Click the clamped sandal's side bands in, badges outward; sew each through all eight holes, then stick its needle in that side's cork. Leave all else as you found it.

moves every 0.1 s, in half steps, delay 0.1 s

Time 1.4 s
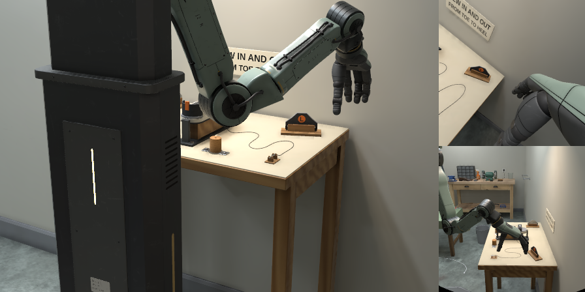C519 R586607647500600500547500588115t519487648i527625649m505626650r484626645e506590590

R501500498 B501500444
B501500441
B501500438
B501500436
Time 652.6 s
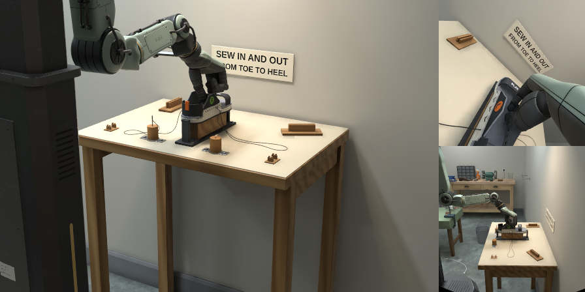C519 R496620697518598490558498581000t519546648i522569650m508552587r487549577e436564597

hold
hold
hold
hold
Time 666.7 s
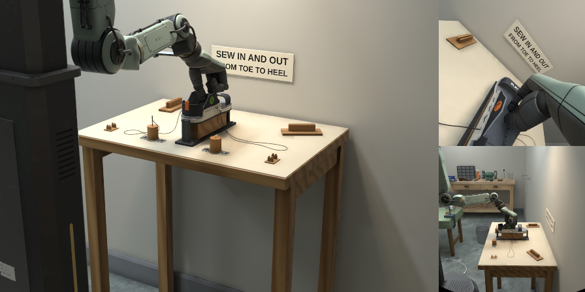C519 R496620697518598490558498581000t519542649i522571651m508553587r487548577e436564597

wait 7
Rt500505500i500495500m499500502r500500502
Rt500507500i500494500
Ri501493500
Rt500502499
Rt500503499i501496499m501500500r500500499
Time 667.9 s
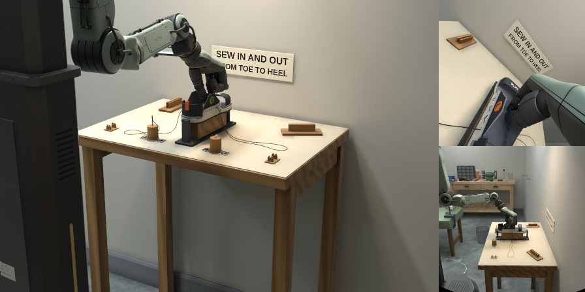C519 R496620697518598490558498581000t519548649i522566651m508552588r487548579e436564597

Rt500503499i500496499m500500499
Rt500504499i500497499m500500499
Rm500500499r500500499
Rm500500499
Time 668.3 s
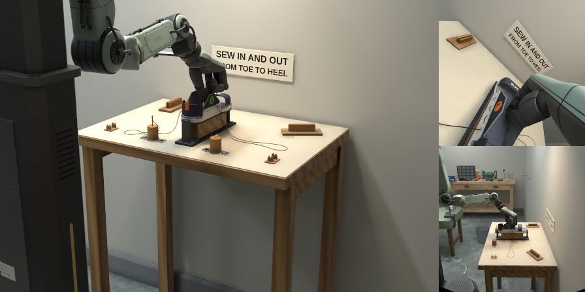C519 R496620697518598490558498581000t520550648i522562650m508553588r487548578e436564597

hold
Rt500501500
Rr500501499
hold
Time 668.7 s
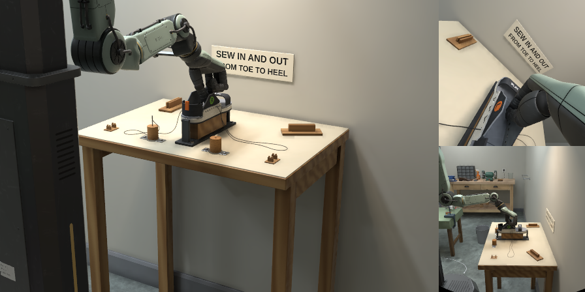C519 R496620697518598490558498581000t520551648i522561650m508553587r487548578e436564597

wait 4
R500500500
Rt500501500i500499500
Rt500499500i500501500
hold
Rt500498500i500502500
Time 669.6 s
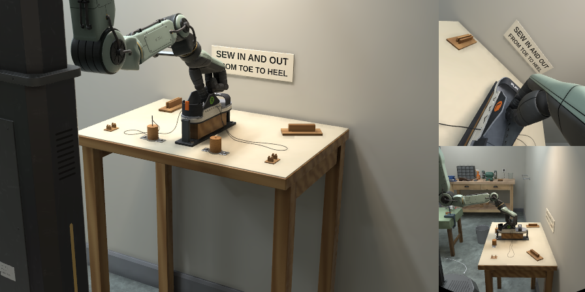C519 R496620697518598490558498581000t520551649i522561650m508553587r487549577e436564597

Rt500498500i500502500
Rt500494500i499505500
Rt500494500i499506500m500500501r500500501
Rm500500502r500499502
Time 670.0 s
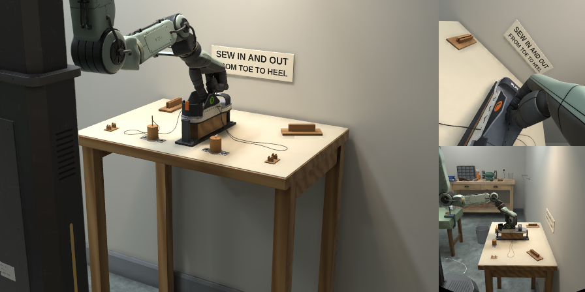C519 R496620697518598490558498581000t519548649i522564650m508553587r487549577e436564597

Rm500500503
Rm500500503r500500502
hold
Rm500500502
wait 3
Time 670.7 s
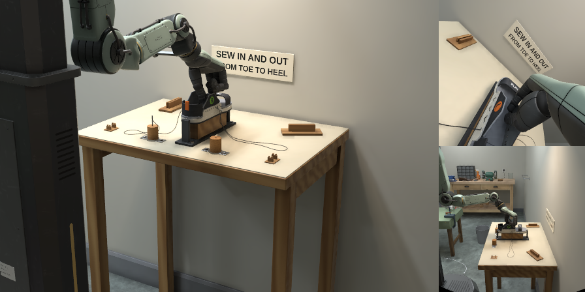C519 R496620697518598490558498581000t519543649i522569650m508552590r487549579e436564597

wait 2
R500498500
R500496500
R500496500
Rm500500499
hold
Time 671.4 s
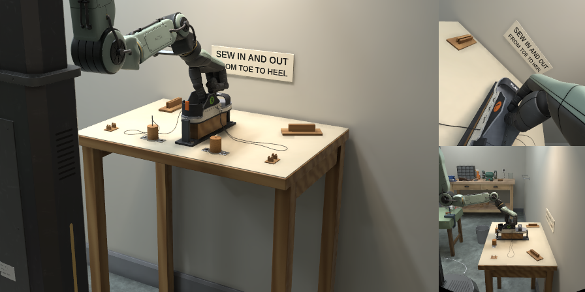C519 R496619697518598490558498581000t519543649i522569650m508552591r487549579e436564597

hold
hold
Rt500501500i500499500
Rm500500498r500500499
Rm500500499r500499500
Rm500500501
Rm500500501
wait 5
R500502500
R501504498
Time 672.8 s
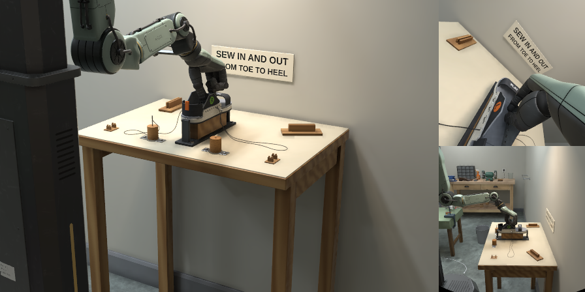C519 R496619697518598490558498581000t519544649i522568650m508552590r487548580e436564597

R501506498
hold
R500504500
hold
Rm500500501
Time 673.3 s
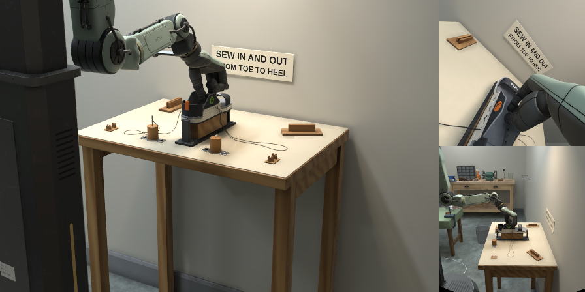C519 R496620697518598490558498581000t519544649i522568650m508552589r487548580e436564597

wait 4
Rm500500502
hold
hold
R501500498498500504500
R501498498497500505500
R503500499
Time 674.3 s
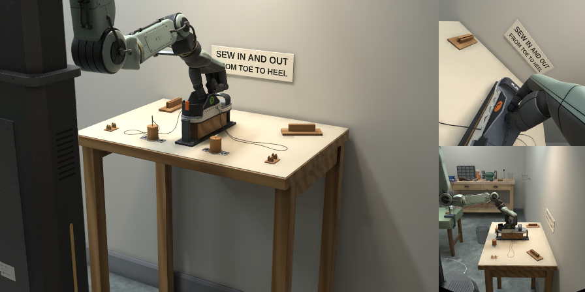C519 R496620697517598489558499581000t519544649i522568650m508552590r487548580e436564598

hold
R501502498
hold
R501504498
Rm499500500
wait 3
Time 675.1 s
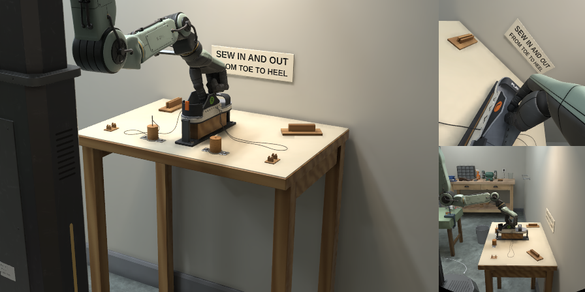C519 R496620697516598488558500581000t519544649i522568650m507553589r487548580e437564598

hold
Rm501500501
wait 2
R499498497503500499500
R499496497504500497500
R499496497505500496500m500499500
hold
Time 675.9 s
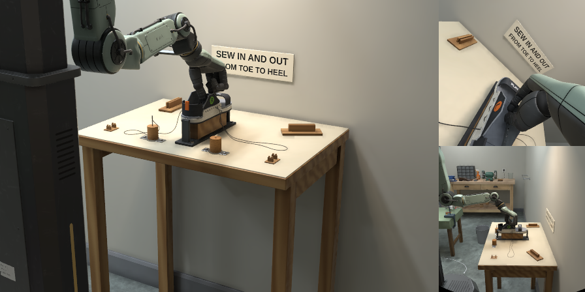C519 R496619697517598490558498581000t519544649i522568650m508553590r487548580e436564597

R500502500
R500504500
R500504500
Rm500501500
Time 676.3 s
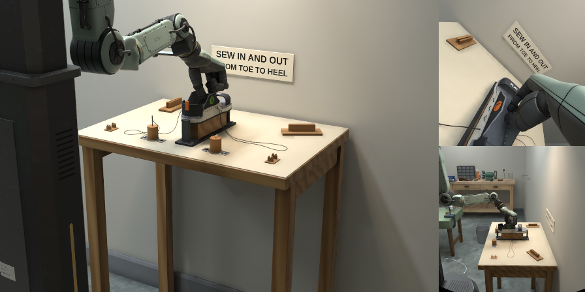C519 R496619697519598491558496581000t519544649i522568650m508552590r487548580e436564596

hold
hold
Rm499500501
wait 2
R501504498
R503504499499500502500
hold
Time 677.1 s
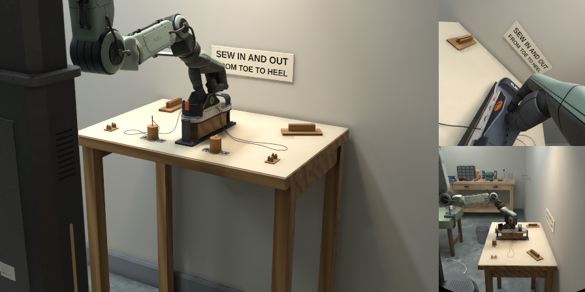C519 R496620697519598491558497581000t519544649i522568650m507552589r487548580e436564596

R502506501499500502500m501500502
hold
R501504498
hold
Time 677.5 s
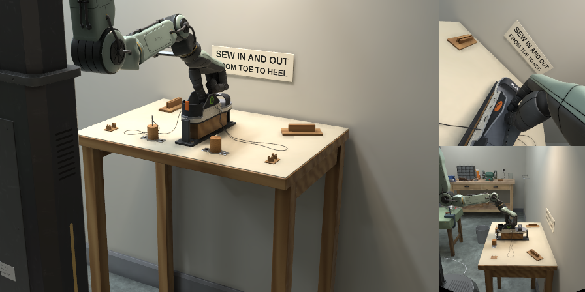C519 R496620697518598490558498581000t519544649i522568650m508552589r487548580e436564597

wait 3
Rm499500502
hold
hold
R501502498
R501500498500500500500
R501500498497500496500
R502500501496500495500
R502502501
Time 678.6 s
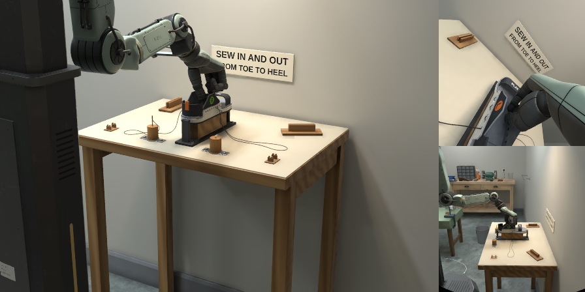C519 R496620697520597488558498582000t519544649i522568650m507552590r487548580e436564597

Rm500501501
R501502498
hold
Rm501500501
Rm501500500
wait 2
Rm500499500
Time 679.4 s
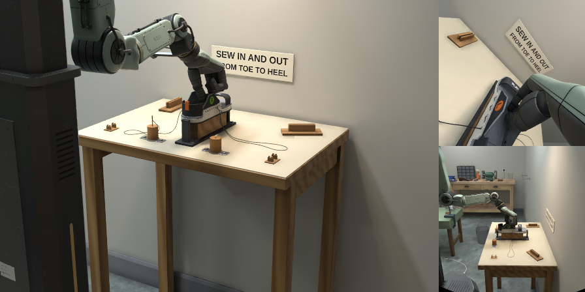C519 R496620697520597488558498582000t519544649i522568650m508553590r487548580e436564598

hold
Rm499499500
hold
hold
R500500500
hold
Rm500499500
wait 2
R501498498504500500500
R501498498507500499500
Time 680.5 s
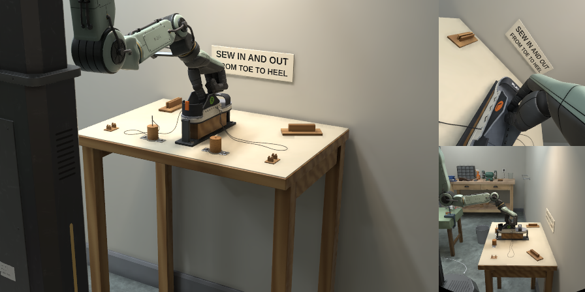C519 R496620697520597488558498582000t519544649i522568650m508552590r487548580e436564598

hold
R499502497m501500499
R500504500
R500504500m501501500
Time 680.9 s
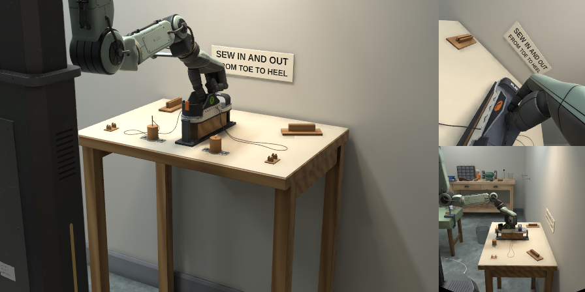C519 R496620697521597491558495582000t519544649i522568650m508552590r487548580e435564596

hold
Rm500501501
hold
Rm499500501
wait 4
R501500498499500502500
R500496500
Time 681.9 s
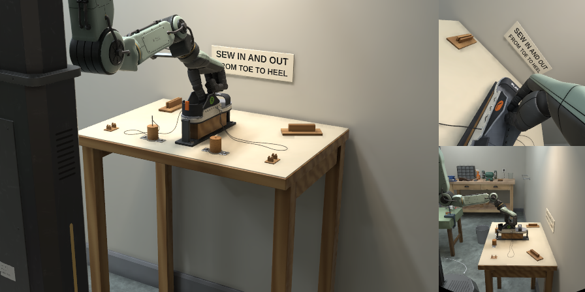C519 R496620697521597491558495582000t519544649i522568650m508552589r487548580e435564596

R502496501499500502500t500501500i500499500m500500499r500501499
Rm500500498
R500500500r500501498
Rm500500501r500500501
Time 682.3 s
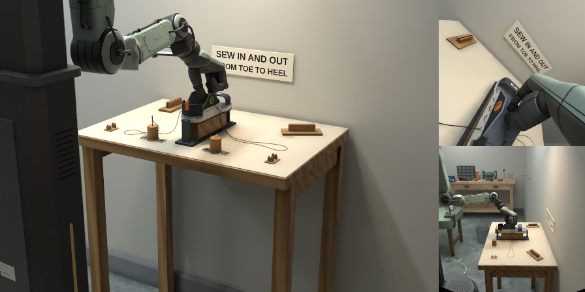C519 R496619697520598490558497582000t519545649i522567650m508553588r487549579e436564597

Ri500501500
R500500500
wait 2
R500502500
R500504500
R500504500
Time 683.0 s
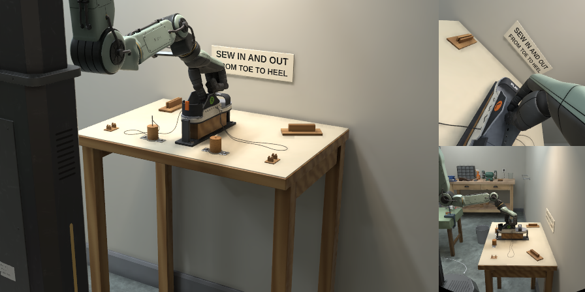C519 R496620697520598490558497582000t519545649i522568650m508553589r487549580e436564597

R500504500
hold
Rm500500501
hold
R501502498t500499500
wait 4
Rm500499501
hold
hold
Rt500503500i500497500m500500501
Rt500504500i500496500
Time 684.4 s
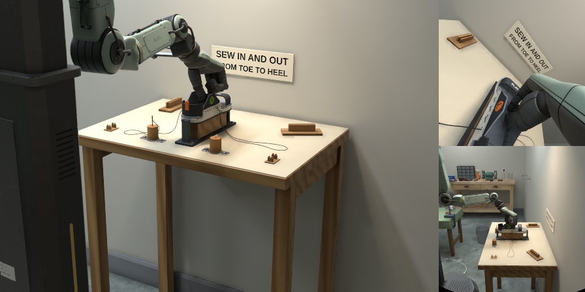C519 R496620697520597490558497582000t519545648i522568650m508552589r487549580e436564597

Rt500504500i500496500
Ri500497500
Rt500500499i500499499m500500499r500500499
Rt500502499i500498499m500500498r500500498
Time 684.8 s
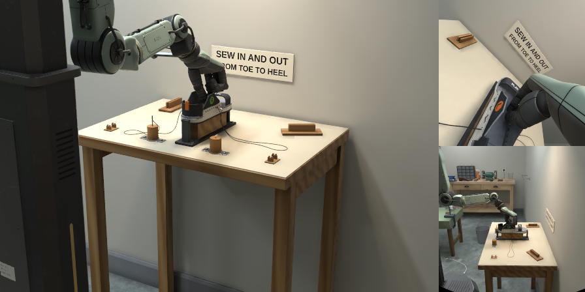C519 R496620697520597490558497582000t519548649i522565651m508552590r487549580e436564597

hold
Rm500500498
Ri500498500r500500499
hold
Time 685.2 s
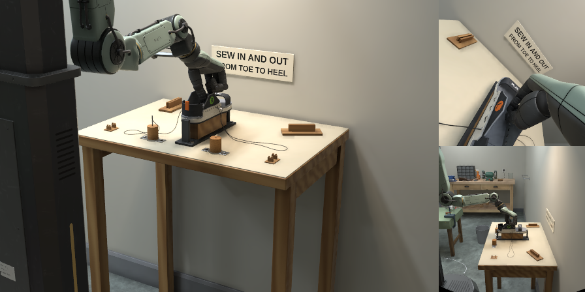C519 R496620697520598490558497582000t519548648i522565650m508552588r487549578e436564597

hold
hold
hold
hold
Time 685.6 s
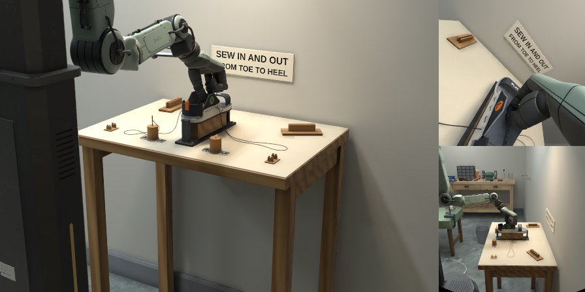C519 R496620697520598490558497582000t519548648i522564651m508552587r487549577e436564597

R500500500
hold
R499500502t500501500i500499500
Rt500499500i500501500
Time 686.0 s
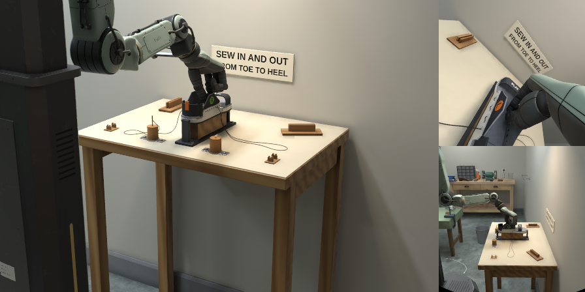C519 R496620697520598490558497582000t519549648i522564650m508552587r487549577e436564597

Rt500498500
Rt500497500i500502500
Ri500502500
Rt500497500i499504500
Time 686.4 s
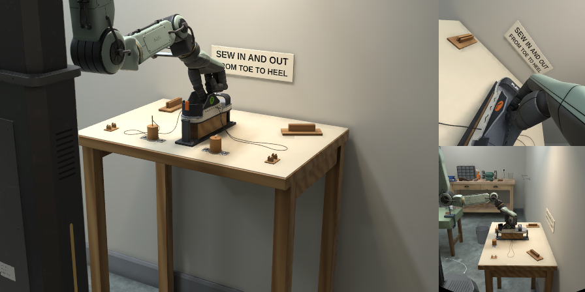C519 R496620697520598490558497582000t519548648i522564650m508552587r487549577e436564597

Rt500498500i499505500
Rt500499500
Ri500501500
Ri500501500
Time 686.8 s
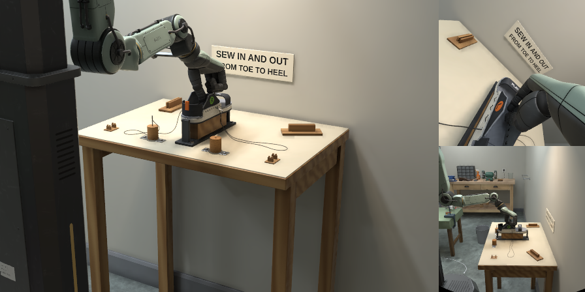C519 R496620697520598490558497582000t519545648i522569650m508552587r487549577e436564597

Rm500500501r500500501
Rt500499500m500500502r500500502
hold
Rt500499501m500500502
R500496500i500499500r500500501
R496480503
R493462505
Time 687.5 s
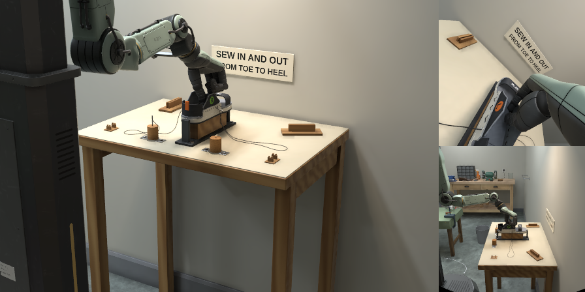C519 R496620697520598490558497582000t519543649i522570650m508552589r487549579e436564597

R493444505
R497436501501500503500
R524450486505498507500
R551478469509498512500t501499500i500501500
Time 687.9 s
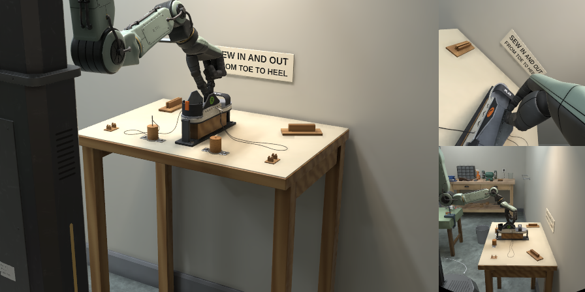C519 R494610698520598490558497582000t519544649i522569650m508552590r487549580e436564598

R555510466514498517500t500497500i499503500
R542536473516496520500
R531544481516496520500i500502500
R524538486514498517500
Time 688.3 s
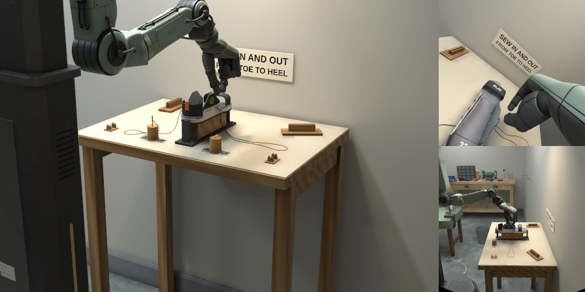C519 R504609692507600500556496583001t519541649i521571650m508552590r487549580e437564595

R514522492509500509500
hold
hold
hold
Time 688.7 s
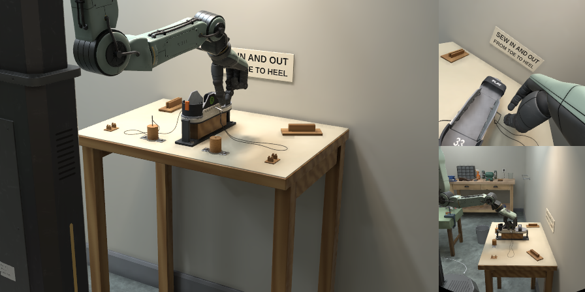C519 R507615690498600507556495583002t519541649i521571650m508552590r487549580e438564595

hold
hold
hold
R503504499503500511500
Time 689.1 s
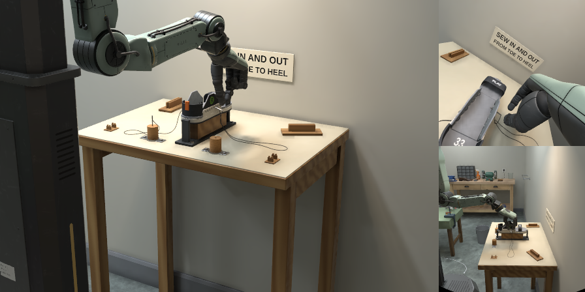C519 R507615690498600507556495583002t519541649i521571650m508552590r487549580e438564595

R504508497508500523500
R505510498511502526500
R506510501508502527500
R504508500508502527500
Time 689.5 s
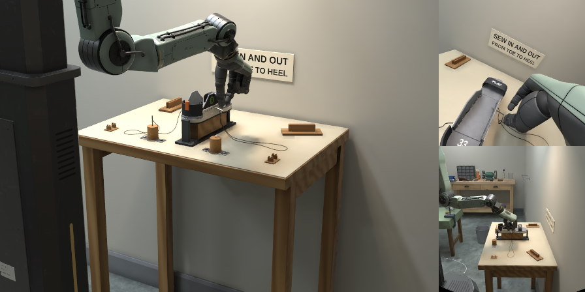C519 R507616690483598512557500582002t519541649i521571650m508552590r487549580e441564596

R503508499510502528500
R503510499509502525500
R505510498509502525500
R505510498508502527500
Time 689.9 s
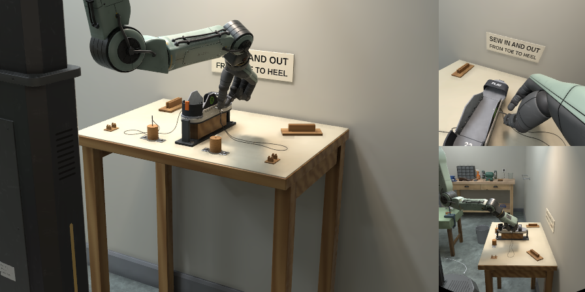C519 R507618691463591519557506582002t519541649i521571650m508552590r487549580e446563599

R504512500508502527500
R504512502509502525500
R503512499509502525500
R503510499508502527500
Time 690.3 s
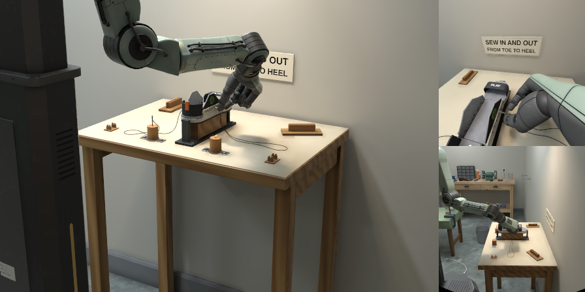C519 R507620691446580525556513582002t519541649i521571650m508552590r487549580e453561602

R503512499509502525500
R497514501507502520500
R491514504503502511500
R491510504500500504500
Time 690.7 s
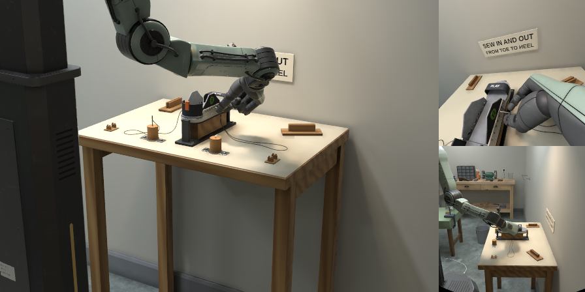C519 R507622691434569530555518582002t519541649i521571650m508552590r487549580e459559604

hold
hold
hold
hold
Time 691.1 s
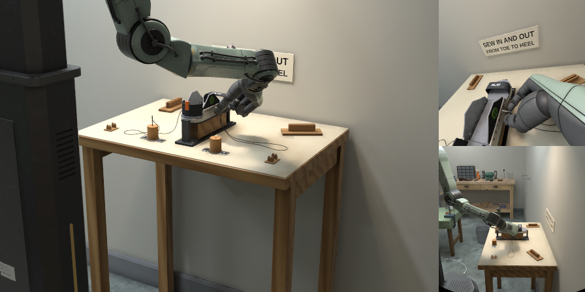C519 R505624692432567530554519582002t519541649i521571650m508552590r487549580e460559605

Rt500505500i500497500
Rt500507500i500496500
Ri500495500
Rt500506499i500495500
